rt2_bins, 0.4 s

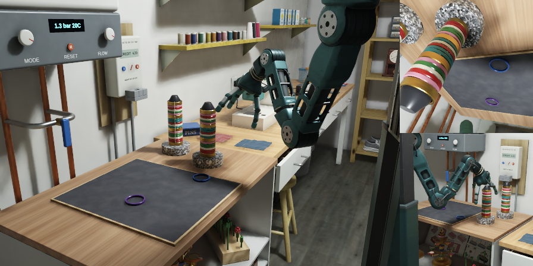R 381 -302 208, 45 7 -89, -33 94 -9, 148, tips 0 -84 152, 73 42 153, -73 42 153. Base. Camera 224 960 523, 21 -93 -30, -98 -22 0

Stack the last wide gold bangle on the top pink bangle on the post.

0 101 120 124 127 129 131 0 128 128 128 128 128 128 128 128 128 128 128 128
